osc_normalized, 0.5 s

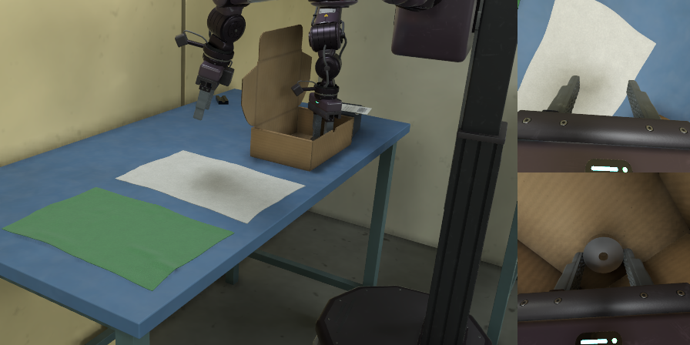R 307 18 19, 1 -1 -100, 71 -71 1, 52. L 499 381 162, 26 0 -96, 25 -97 7, 64. Base. Camera -139 1624 560, 34 -87 -37, -92 -38 5

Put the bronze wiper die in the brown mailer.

[0.002, -0.007, -0.005, 0.000, 0.000, 0.000, -0.23, 0.000, 0.000, 0.000, 0.000, 0.000, 0.000, -0.16, 0.000, 0.000, 0.000]
